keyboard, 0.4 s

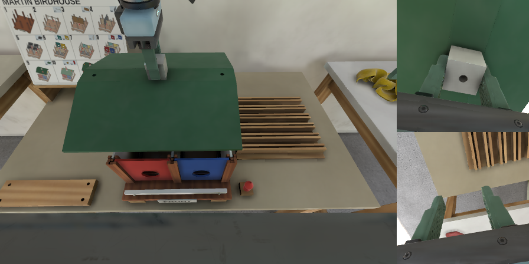R 404 211 258, 1 100 0, -1 0 100, 50. L -95 228 333, 0 100 0, 2 0 -100, 40. Base. Head 0 56. Camera 1316, 0 83 56, 100 0 0

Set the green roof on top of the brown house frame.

L> d22 s2 x40
